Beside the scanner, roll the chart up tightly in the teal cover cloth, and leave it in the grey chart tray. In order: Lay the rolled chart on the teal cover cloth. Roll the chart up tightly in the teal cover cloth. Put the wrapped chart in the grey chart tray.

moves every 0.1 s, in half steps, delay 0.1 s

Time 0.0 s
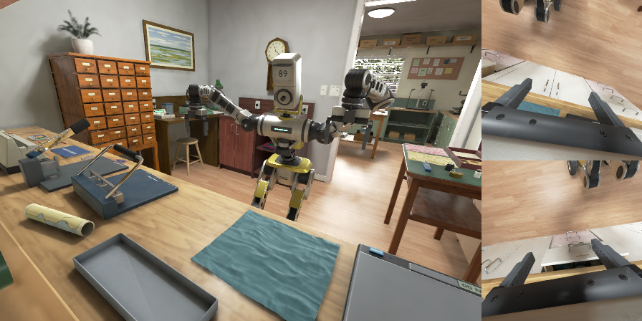C519 R444565538500600500587500451110e458517609 L593547436500600500587500451110e644507485

hold
R500496500 L500496500
R500484500e500484500 L500484500e500484500
R500468500e500466500 L500468500e500466500
R500456500e500456500 L500456500e500456500
R500448500e502454499 L500448500e497454500
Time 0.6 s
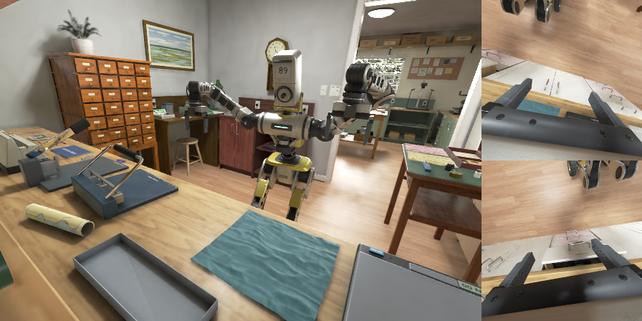C519 R444559538500600500587500451110e458511608 L593541436500600500587500451110e644501485

R500450500e502454499 L500450500e497456500
R500456500e500458500 L500456500e498458501
R500460500e500460500 L500462500e500460500
R500462500e500460500 L500462500e500460500
R500462500e500460500 L500460500e500460500
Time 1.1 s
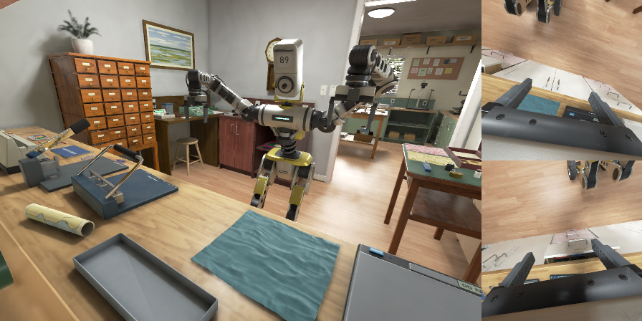C519 R444546538500600500587500451110e459499608 L593528436500600500587500451110e643489485

R500460500e500460500 L500460500e500460500
R500466500e498462501 L500466500e502462499
R500480500e497472502 L500480500e506472498
Le503488498
hold
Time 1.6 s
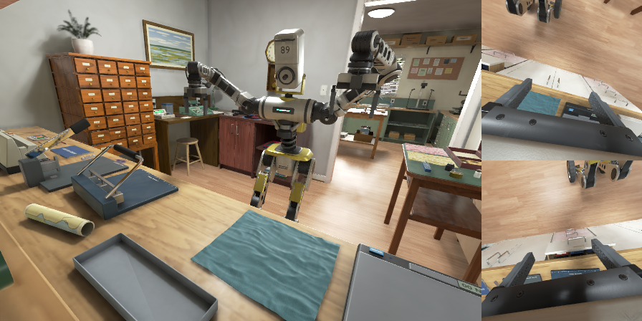C519 R445539538500600500587500451110e458491609 L593521436500600500587500451110e644481485

hold
hold
hold
R499510508500496500460 L513516508500506500460
R499524520500490500460 L530536515500512500460
R499536533500484500470 L548554523500520500460
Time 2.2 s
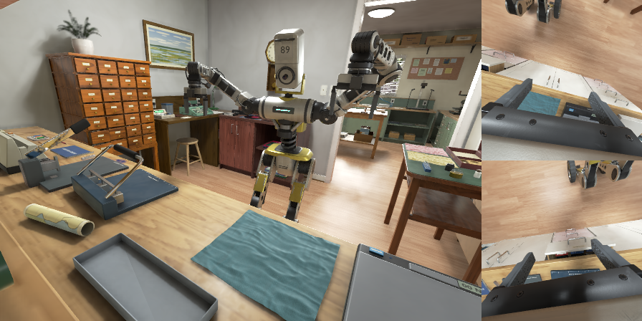C519 R444541539500600500588500453080e457494611 L595524437500600500586500448079e648484485

R496544540500480500500 L558568527500524500470
R496552542500478500500 L564576531500526500500
R495552545500478500500 L565576533500528500500
R496548540501480502500e494574536 L560570529500526500500
R497544534501482502500e511526534 L553564526502522499500
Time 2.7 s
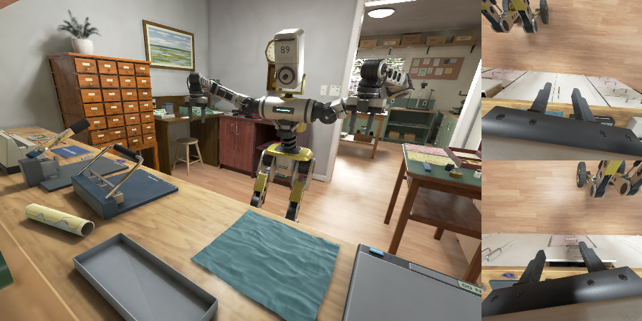C519 R443554550500600499596499471065e454514622 L611543445500600500571500430040e669503489

R498542536503482500500e527484538 L556564527502522499500
R497546541502480499500e536466541 L560568529502524499500
R497546541500482500500 L554568528500526500500e524658513
R496538532500486500500 L542554522500520500500e511614519
R497528524502488499500 L537542518500512497500e510560527
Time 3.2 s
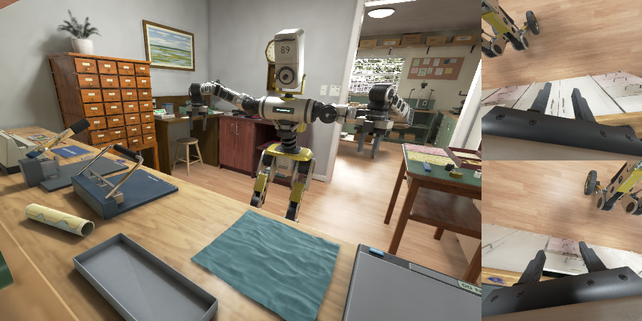C519 R443565559500600500599500487065e461509630 L624559451499600500555500416040e677533492

R498524521500490500500 L533536516500512497500e513536532
R498524521500490500500 L530538515502514499500e511536534
R497528520500486500500 L528546519500520500500e510534539
R494534516500480500500 L521556522500528500500e516524547
R491526501500478500500 L493552517500534500500e511500526
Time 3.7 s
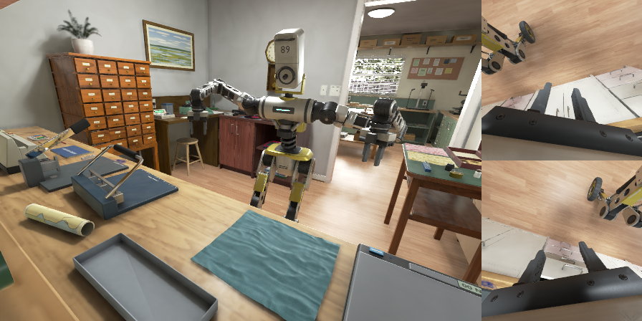C519 R442574566500600500600500501065e465506633 L634573457499600500539500408040e682547505

R489512481501480502500 L458538510500536500500
R488502462501482502500 L429526504499536498500
R488496455500482500500 L412520501500536500500
R488492452500482500500 L407516500500538500500
R487490450500482500500 L406516498500538500500
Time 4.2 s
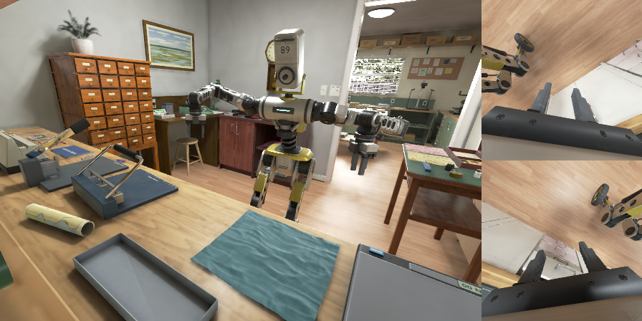C519 R439576558500600500598500520065e456516627 L618582459500600500506500400040e678533494

R486492449500482500500 L406516498501536502500
R486492449500482500500 L406514498501536502500
R487492450500482500500 L404514499501538502500
R489490449500482500500 L403516498500538503500e399432437
R489490449500482500500 L403516498498536501500e395442445
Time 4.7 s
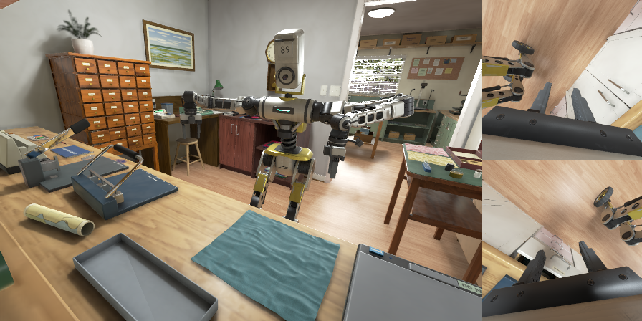C519 R435573544500600500593500536065e447539611 L592587459501600500470501405040e656510474

R489492449500482500500e486536434 L404516499498536501500e387448455
R487492450501482502500e488514442 L406514498501536502500e391464464
R488490452500482503500e491506450 L410512497501536502500
R492492461498486501500e494500460 L426510499500530503500
R495496472500490500500e496496473 L447508498498520501500
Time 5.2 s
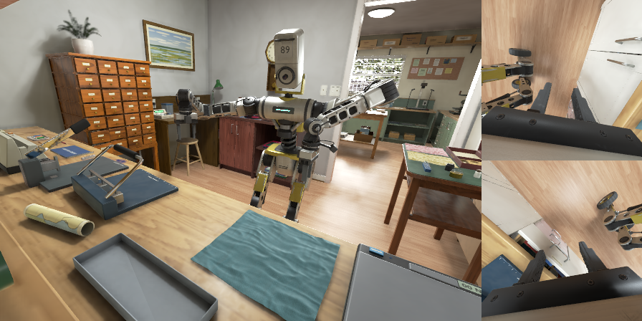C519 R432571531500600500586500552065e445544595 L567591459501600500439501421040e629503465

R497496485e498500484 L472504498498510501500
Re499500496 L490502500
hold
hold
hold
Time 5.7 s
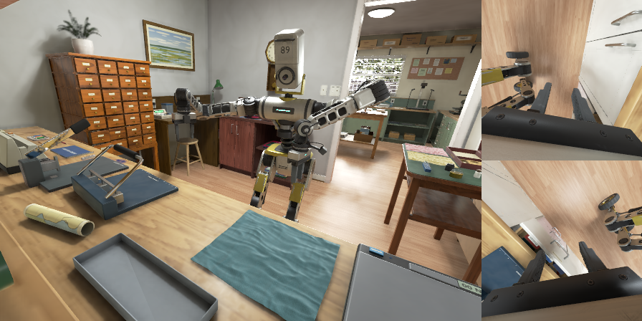C519 R431570528500600500584500554065e444544593 L562592459500600500434500425040e626503464

hold
B502500502
B509500511
B520500523
L500502497 B532501536
R499502496 B543502547
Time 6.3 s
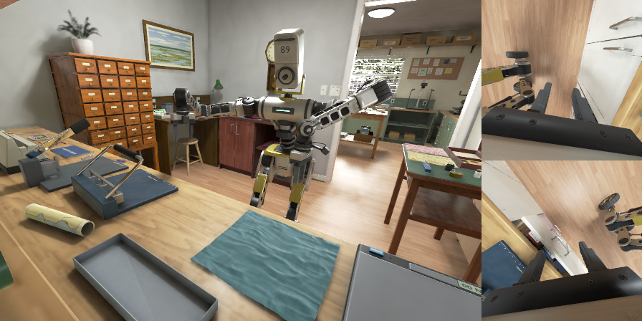C519 R431570520500600500582500557065e442544585 L564592455500600499437499423040e627503462

B551503557
R502502496 L502500499 B557503565
B561504570
R502500499500498500500 B564504573
L502502499 B565505574
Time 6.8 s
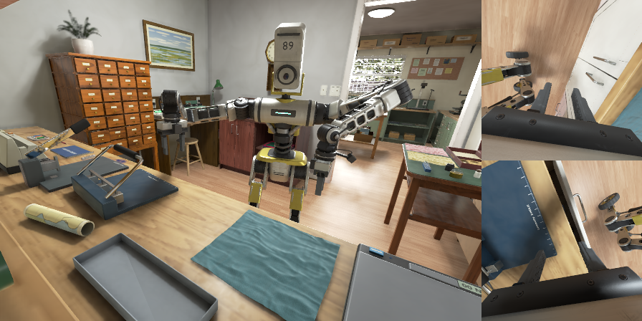C519 R435570464500600500568500574065e431544529 L579591430500600499456499410040e639503451

B564505573
B560504569
B555503563
B547503555
B539502544
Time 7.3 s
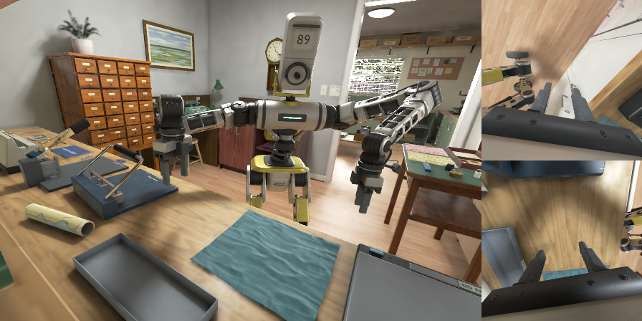C519 R458570394500600500543500590065e436544451 L606592403500600500483500401040e659503441

R500498503 L498498501 B529501533
L497498502500500500500 B518500521
R497500502 L498498501
R496498505 L498498501
hold
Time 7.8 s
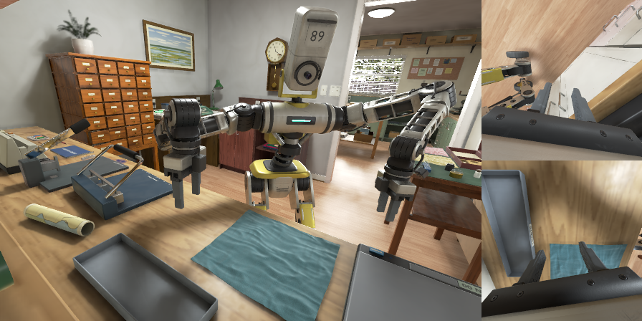C519 R469570375500600500535500594065e441544435 L616592397500600500492500400040e664503439

R500500500500502500500
hold
hold
hold
R482502498500500503500 L513500515500496500500
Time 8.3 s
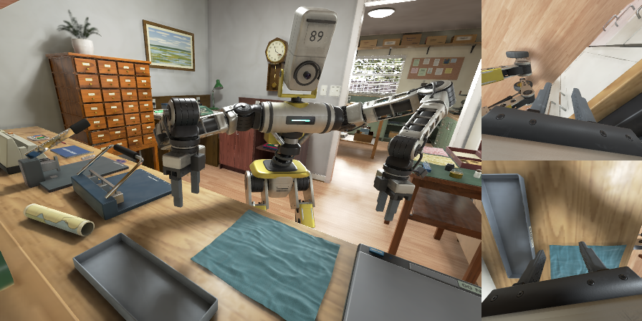C519 R469570376500600500536500593065e441544435 L615592397500600500492500400040e663503439

R460502499501500504500e487482516 L527502535500494500500
R441504500500500507500e482468523 L544502555500490500500
R430504498500500507500e483472524 L557502567500486500500
R420504498500500510500 L563502575500484500500
R413506498501500512500 L565502579500484500500
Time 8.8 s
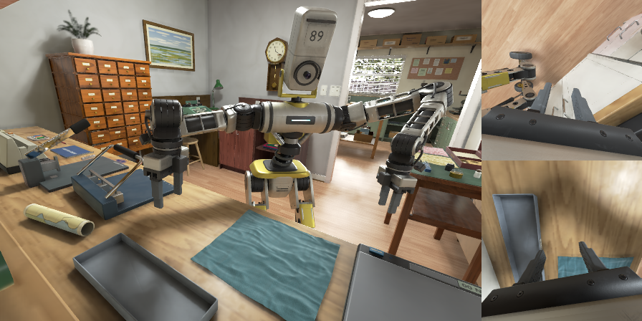C519 R455571375494600501535501593065e437539440 L626592410500600499501499400040e673503451

R410508497501500512500 L566502580502484499500
R411508499500500510500 L564502577502484499500
R423506503500500510500 L556502568502486499500
R438506502500500510500 L546502558502490499500
R443508503501500509500 L542504549502492499500
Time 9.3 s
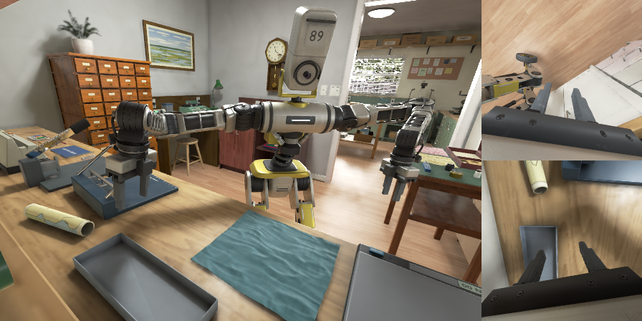C519 R430573375484599501535504594065e435537444 L644592431499600499516499401040e688525488

R440510505500500507500 L543506550502490499500e485652596
R435510509500500510500 L549506559502488499500e463634597
R430512512500500510500 L555514561502486499500e452602598
R423516515501500512500 L557538553503486498500
R417520517501500512500 L553564536503488498500
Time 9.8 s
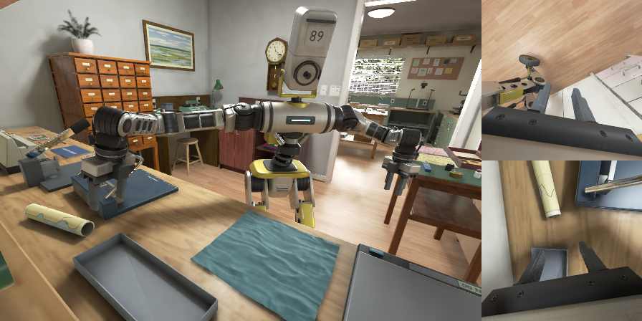C519 R412577378475597502535507594065e434536448 L656597446499600499527500404040e678557513

R418522519501500512500 L535584507
R420520522499502513500 L518594485
R428520519499500513500 L510592473
R437518518500500510500 L506580474
R450514516500500507500 L504560478
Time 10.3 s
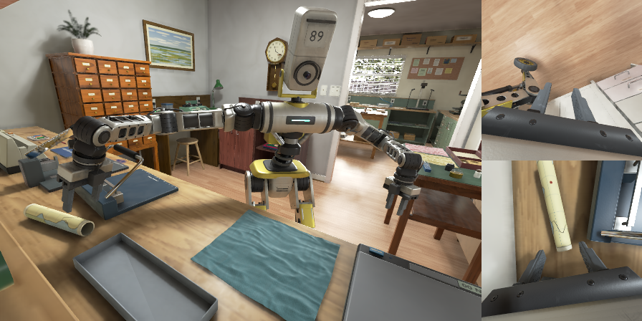C519 R392582383466594503534510594065e433535450 L662619443499600500529501404040e677559514

R466510511502500506500 L502538486
R483504504 L501518494
hold
hold
R496514501500500500497
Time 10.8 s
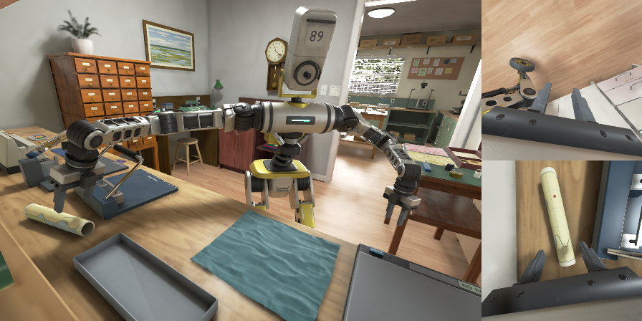C519 R386584385463593503534510594065e433536451 L662626441500600500529500404040e679560510

R488532501
R482548503500498500497
R481554504
R481552504500500500497
R481548501
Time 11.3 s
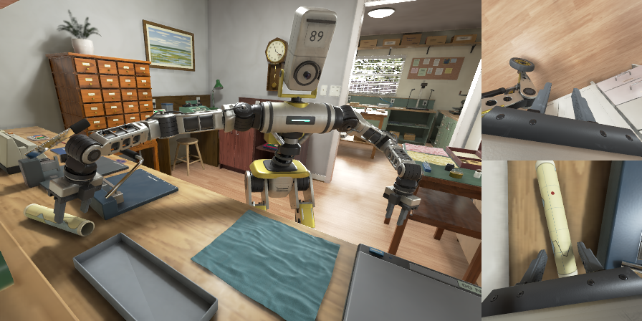C519 R382596386463593503533510594056e433539449 L662626441500600500529500404040e678560510

R486538500500500500497
R488528501
R494514502498500501497
hold
hold
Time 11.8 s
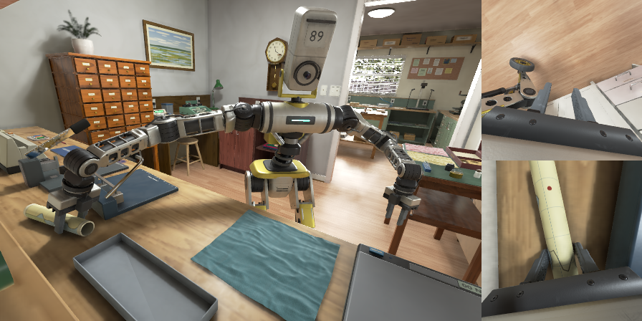C519 R379602386462593503533511594050e434541448 L662626441500600500529500404040e678560510

R500500500500500500497
hold
R500500500500500500497
hold
R500500500500500500497
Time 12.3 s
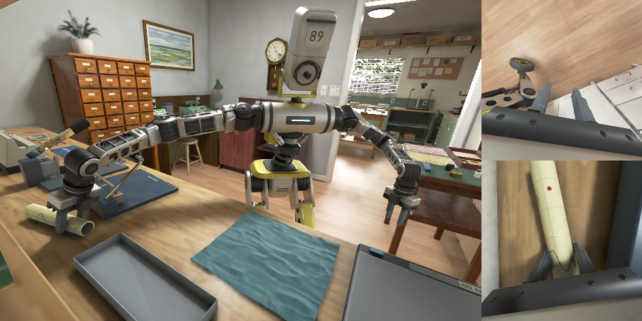C519 R379602386462593503533511594044e434541448 L662626441500600500529500404040e678560510

hold
R500500500500500500497
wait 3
R503480498 L494496492
R510458493 L488492484
R526448484 L486492480
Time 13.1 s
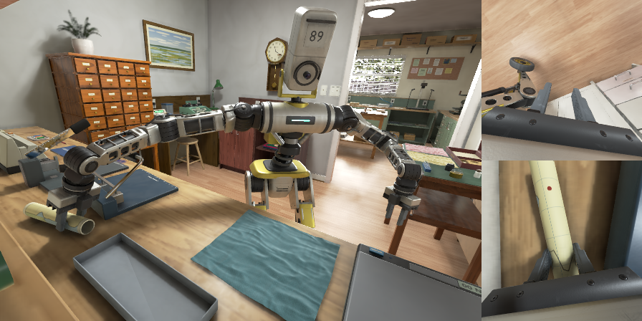C519 R380598386463593502533511594042e434540448 L661625439500600500529500404040e679560508

R542452476 L486492480
R562456466 L483488475500498500500
R577462460 L475484468
R586474459502500499500 L473482465
R593484461502502499500 L473482465
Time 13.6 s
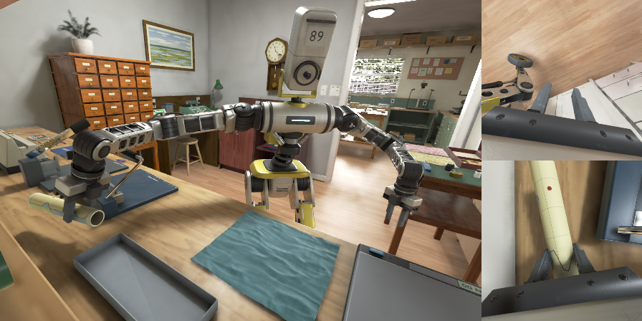C519 R398587376463593503533510594042e435539445 L655621432500600500530500405040e680563499

R600492461 L472482464500502500500
R601496463502502499500 L472480464
R601498463502504499500e523508459 L470480465
R602498465e526510457 L470480465498502501500
R605498468502502499500e530514456 L469478466498506501500e488516452
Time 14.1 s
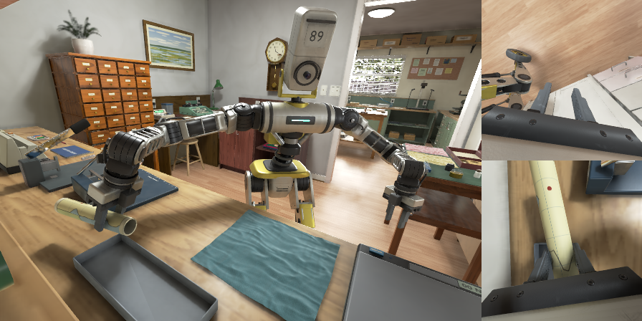C519 R426585366463593505536510593042e441543435 L647616422500600500529500404040e677571487

R605500472502504499500 L467476467500506500500e496504449
R604502478502504499500 L468476469500506500500e498496448
R605502482502504499500 L471476469500506500500e497494451
R608504487502506499500e539508458 L469474470500508500500e495492452
R609504492502506499500e537494459 L468474471500510500500e494490450
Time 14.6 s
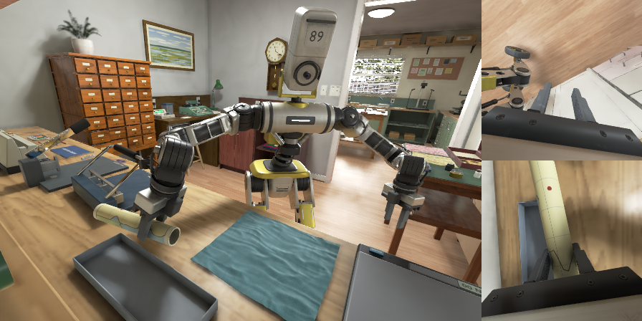C519 R455586360464593508540508591042e451546423 L638609413500600500522500402040e675570473

R608504497503506498500e536484460 L466474473501510502500e494488453
R609506502503506498500e538480461 L467472474501512502500e492488454
R608508504503506498500e540476462 L467472474498512501500e492486454
R608506507503506498500e542474463 L467472474498512501500e492482454
R609506512503508498500e548474464 L467470477500514500500e489480454
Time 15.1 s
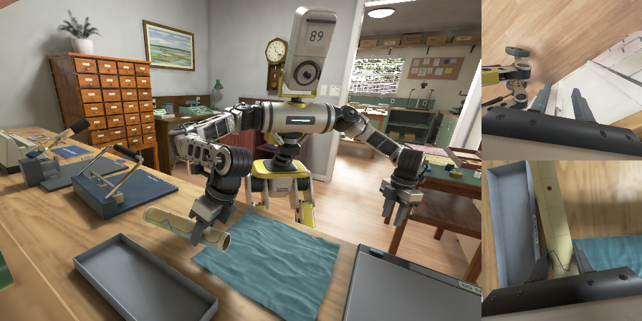C519 R485587361466593512545505589042e462541412 L629602406500600500511500401040e673566460

R609508512502508499500e553472465 L467470477500514500500e490476455
R609508512502508499500e561470465 L467472477500512500500e489476456
R607508513503508498500e566468466 L469472477500512500500e488476459
R607508513503506498500e573466468 L471474479500512500500e491472463
R606506511503506498500e579476473 L472476481498512501500e490472465
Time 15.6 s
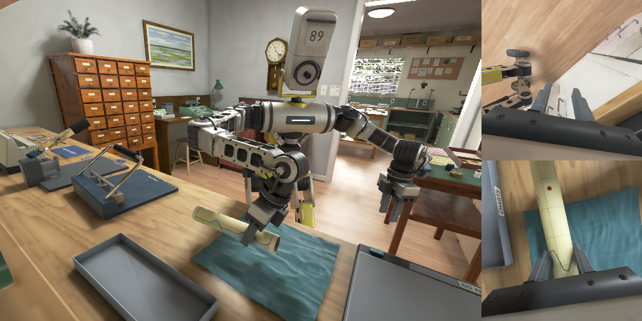C519 R512590363468593516551503586042e475534404 L621594400500600500500500400040e671561450

R603506511503508498500e578494479 L478480483498510501500e492478474
R596506511502508499500e574506484 L485486489501506502500e492486481
R577506509502504499500e560508492 L486488490501504502500e494484485
R552504505502502499500 L487488492500504500500e494486485
R524502503 Le496492491
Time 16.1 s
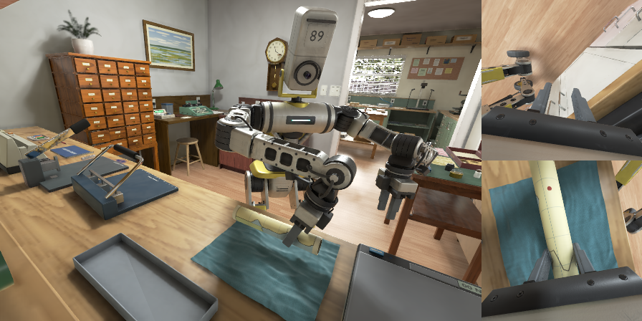C519 R537591366470593520556500583042e495532399 L616590397500600500493500400040e668555443

L499498498500502500500
L500500500
R500500500
R500502500
R500514500
R500528500
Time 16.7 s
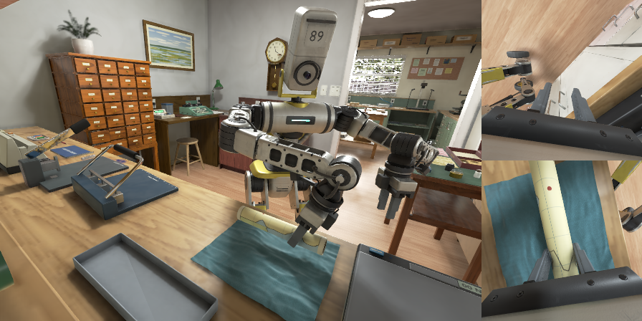C519 R539592366470593520556500583042e498533399 L615589396500600500492500400040e668554442

R500536503
R500536503
R500532503
R500524500500498500516
R502514499
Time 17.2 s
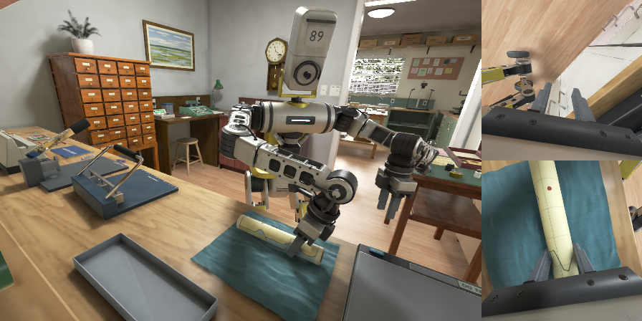C519 R538601367470593520556500583042e499538399 L615589396500600500492500400040e668554442

hold
R500500500
R500496500
R500480500
R501460502499500498497
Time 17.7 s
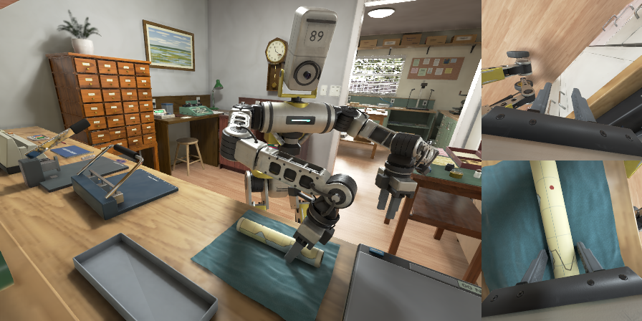C519 R538602367470593520555500583058e499538399 L615589396500600500492500400040e668554442

R510448510498496497500
R523448523498490494497e490468500
R542466542496482488500
R556488556495476482497
R562500564495472482500
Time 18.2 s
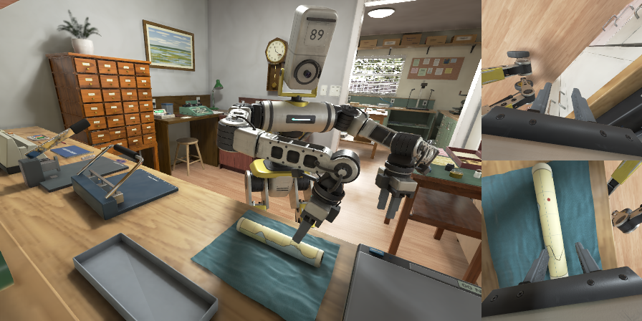C519 R544590372474595515549499587052e496532399 L615589396500600500492500400040e668553442

R565498564495472482497
R565498564495472479500
R565498564495472479497e509498499
R563498561495472482500e516500498
R560496558496474483497e523504498
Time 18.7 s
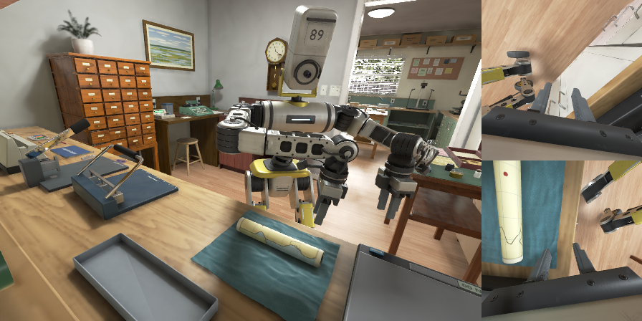C519 R561590389489599504523498597043e496533399 L615589396500600500492500400040e668554442

R548498547497480485500
R530500532498488490500
R516498516498494494500
hold
hold
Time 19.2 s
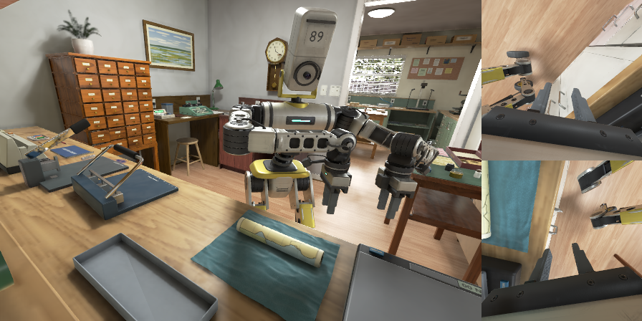C519 R572589400500600500507500600040e500534399 L615589396500600500492500400040e668554442

hold
B499500496
B499500486
B500500472
L499500498 B501500459
B500500447
